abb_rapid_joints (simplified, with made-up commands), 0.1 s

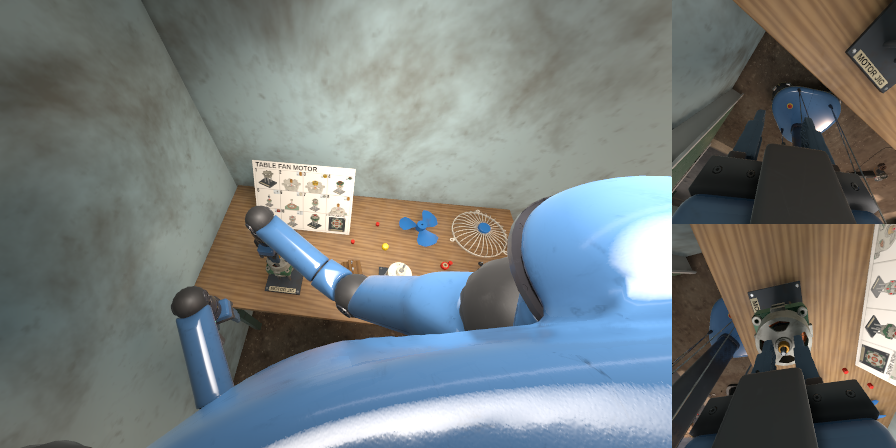R joints -31 23 77 0 -100 -31, 506 40 987, 0 0 -100, 88 -47 0, 28. L joints 6 -12 113 0 -101 -5, 358 243 948, 0 0 -100, 2 -100 0, 52. Torso joints 845. Base. Camera 95 -24 1757, 50 -19 -84, -35 -94 0
T_ROB_R: MoveAbsJ [-31.0,23.5,76.7,-0.1,-100.2,-31.1], v10, fine, tool0;
T_ROB_R: g_MoveTo 28.5;
T_ROB_L: MoveAbsJ [5.7,-12.0,113.2,0.1,-101.3,-4.7], v10, fine, tool0;
T_ROB_L: g_MoveTo 52.4;
Set_torso [845.0];
Set_base [0.0,0.0,0.0];

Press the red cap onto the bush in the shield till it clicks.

T_ROB_R: MoveAbsJ [-30.8,23.3,79.1,-0.1,-102.4,-30.9], v100, fine, tool0;
